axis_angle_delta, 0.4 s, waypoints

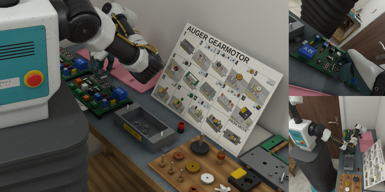R 348 -388 57, 0 -1 -100, -24 97 -1, 13, tips 15 27 124, 15 67 125, 7 44 70, -10 41 63, -21 39 56. Base. Camera -1057 158 1039, 72 -37 -58, -42 -91 6

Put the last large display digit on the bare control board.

position: -0.5 0.2 -1.2; rotation: 0.18 0.16 0.97 2.8; gripper: 0.0; thumb: 0.0 0.5 -0.1; index: 0.0 -0.4 -0.1; middle: 0.0 0.0 0.0; ring: 0.0 0.0 0.0; little: 0.0 0.0 0.0
base: 0.0 0.0 0.0
